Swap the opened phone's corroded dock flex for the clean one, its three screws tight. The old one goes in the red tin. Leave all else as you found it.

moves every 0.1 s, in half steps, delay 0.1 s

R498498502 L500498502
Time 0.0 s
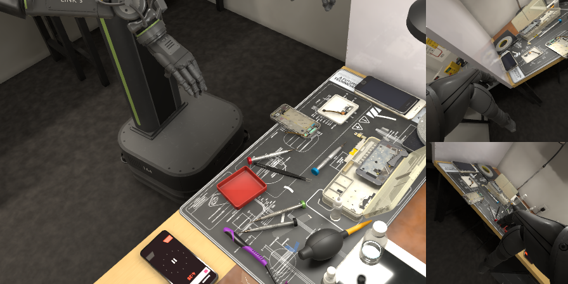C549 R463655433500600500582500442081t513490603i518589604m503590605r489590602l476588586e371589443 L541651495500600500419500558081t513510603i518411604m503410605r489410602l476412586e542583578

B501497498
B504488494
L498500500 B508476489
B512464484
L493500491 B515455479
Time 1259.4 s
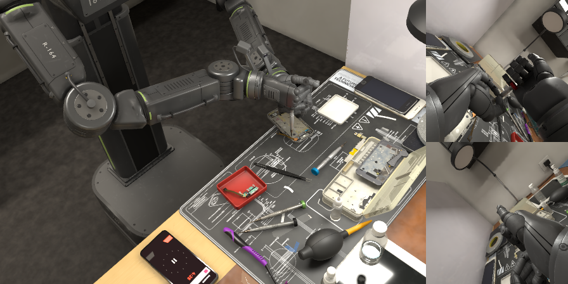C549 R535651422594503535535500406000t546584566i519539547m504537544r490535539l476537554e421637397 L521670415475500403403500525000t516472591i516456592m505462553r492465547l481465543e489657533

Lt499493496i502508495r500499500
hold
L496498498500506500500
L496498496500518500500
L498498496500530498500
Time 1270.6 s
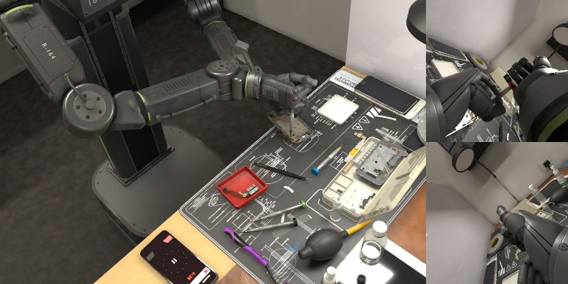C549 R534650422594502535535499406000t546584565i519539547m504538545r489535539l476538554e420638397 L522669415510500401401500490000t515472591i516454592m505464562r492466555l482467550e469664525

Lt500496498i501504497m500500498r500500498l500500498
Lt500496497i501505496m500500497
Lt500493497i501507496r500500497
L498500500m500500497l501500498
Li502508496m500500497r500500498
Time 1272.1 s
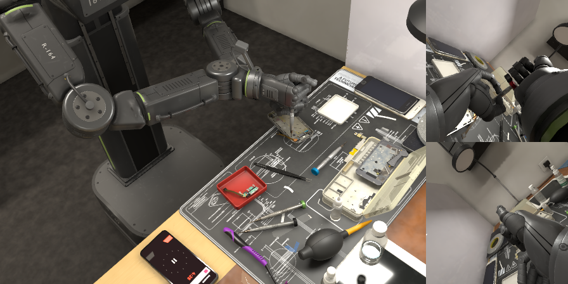C549 R534650422594502535535499406000t546584565i519539547m504538545r489535539l476537554e420638397 L522670415510500401401500490000t516471591i520455592m505463553r491465548l482466544e469664525

Li497508495m500499499r500499499l500499499
L498500500500504500500
Rl500500499 L498500500500514500500
L500502500500526500500
L500502498500536500500
L500502498500540500500
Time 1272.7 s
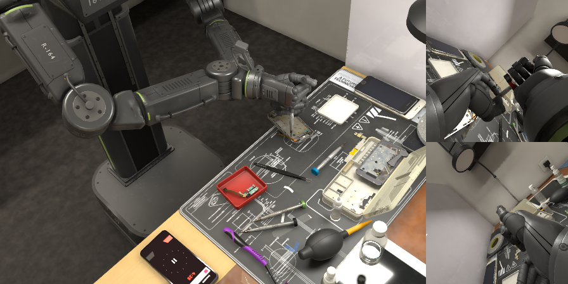C549 R534650422594502535535499406000t546584565i519539547m504538545r489535539l476537554e420638397 L521669415504500400400500496000t515471591i516455592m505462552r492465547l482465543e472663527

L500500498500540500500
L498502498500536500500
L498502500502524500500
Rl500500499
hold
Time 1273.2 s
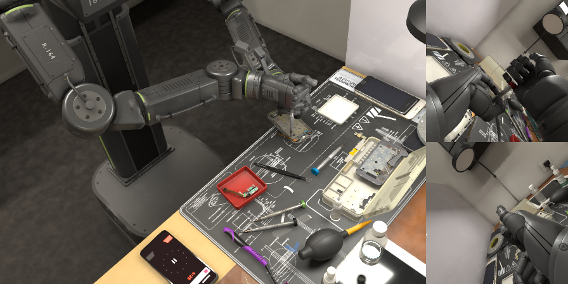C549 R534651422594502535535499406000t546584565i519539547m504538545r489535539l476537554e420638397 L521670415478499403403500522000t515470590i516455592m505462552r492465547l482465543e487658532

L496500500500502500500
L498500500
hold
hold
hold
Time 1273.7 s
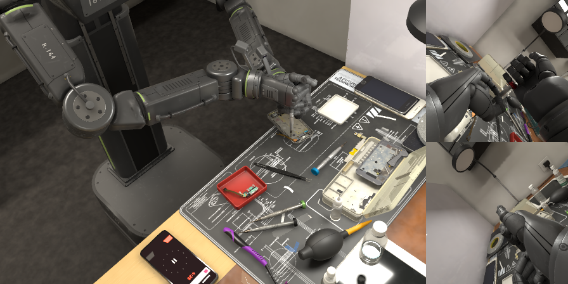C549 R534650422594502535535499406000t546584565i519539547m504538545r489535539l476537554e420638397 L521670415476500403403500524000t515471590i516455592m505462552r492465547l482465543e489657533

L496500498500512500500
L498500496500526500500
L498500496500536500500
Rl500500499 L502500500500538500500
L500500502502540500500
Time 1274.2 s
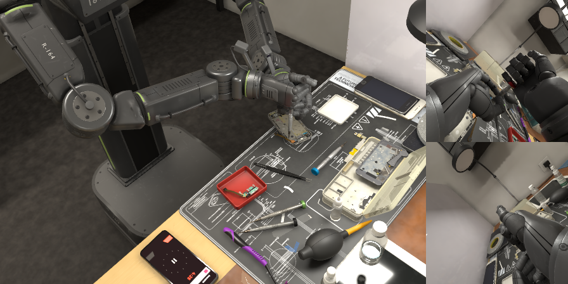C549 R534650422594502535535499406000t546584565i519539547m504538545r489535539l476537554e420638397 L520670414462499407407500538000t515471590i516455592m505462552r492465547l482465543e506647532

L500500502502538500500
L500500502502528500500
hold
hold
hold
